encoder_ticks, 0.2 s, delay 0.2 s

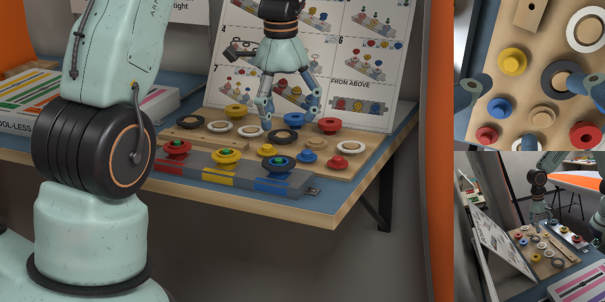R joints -11 16 105 -3 50 6, 438 90 929, -1 0 -100, 99 11 -1, 78, tips 0 -47 147, 41 24 147, -41 24 147. Torso joints 212. Camera -546 -739 1431, 65 64 -41, 69 -72 -4
1918,2230,3238,2019,2617,2120,78,0,-47,147,41,24,147,-41,24,147,212

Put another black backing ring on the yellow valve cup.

1895,2311,3164,2012,2604,2166,78,0,-48,147,41,24,147,-40,23,147,212
